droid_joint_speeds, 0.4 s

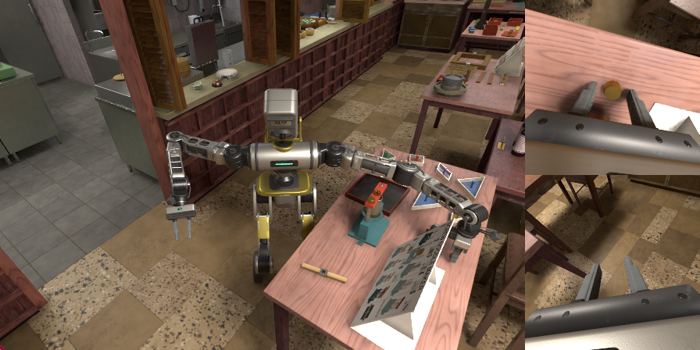R joints 71 113 -77 131 -101 33 17, 393 -402 114, 76 13 -64, 17 -99 0, 38. L joints 72 69 -63 44 -102 93 29, 419 639 23, 0 0 -100, 83 -56 0, 50. Torso joints 297. Base. Camera 1198 -13 1009, -80 -6 -60, -3 100 -6

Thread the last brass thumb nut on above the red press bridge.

[0.00, 0.00, 0.00, 0.00, 0.00, 0.00, 0.00, 0.66, -0.04, 0.00, 0.00, 0.00, 0.02, -0.05, 0.00, 0.91, 0.000, 0.000, 0.000, 0.000]
